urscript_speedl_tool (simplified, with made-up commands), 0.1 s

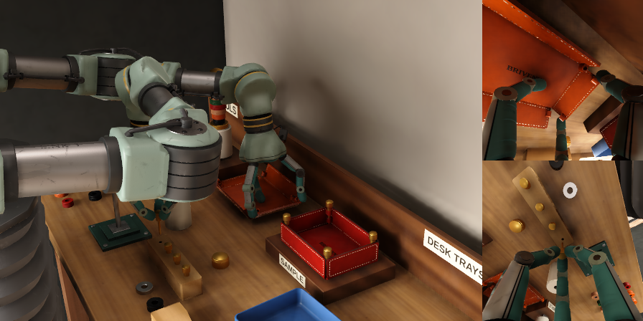R -174 586 1021, 0 100 0, -84 0 54, 9, tips 0 -13 146, 11 6 147, -10 6 147. L 33 661 1177, 11 97 -20, 99 -12 -1, 94, tips 0 65 146, 32 -19 145, -52 -34 146. Base. Camera 686, -2 43 90, 100 4 0

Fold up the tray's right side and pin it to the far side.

right: speedl(in_tool([0.000, 0.000, 0.000, 0.00, 0.00, 0.00]), a=5)
right: rq_move(255)
right: set_thumb([0.000, 0.000, 0.000])
right: set_index([0.000, 0.000, 0.000])
right: set_middle([0.000, 0.000, 0.000])
left: speedl(in_tool([0.021, -0.010, -0.016, -0.09, -0.19, 0.01]), a=5)
left: rq_move(113)
left: set_thumb([0.000, 0.000, 0.000])
left: set_index([0.000, 0.000, 0.000])
left: set_middle([0.000, 0.000, 0.000])
set_base([0.000, 0.000, 0.00])
